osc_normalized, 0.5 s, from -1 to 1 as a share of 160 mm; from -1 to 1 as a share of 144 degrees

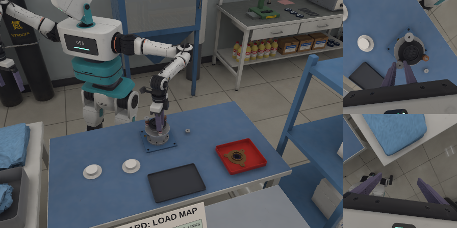R 395 -321 226, 0 0 -100, 0 -100 0, 128. L 328 530 143, 0 0 -100, -100 -7 0, 26. Base. Camera 1271 948 1068, -72 -27 -63, -35 94 0

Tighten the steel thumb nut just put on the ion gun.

[0.000, 0.000, 0.000, 0.000, 0.000, 0.000, -1.00, 0.002, 0.001, 0.002, 0.000, 0.000, -0.326, 1.00, 0.000, 0.000, 0.000]
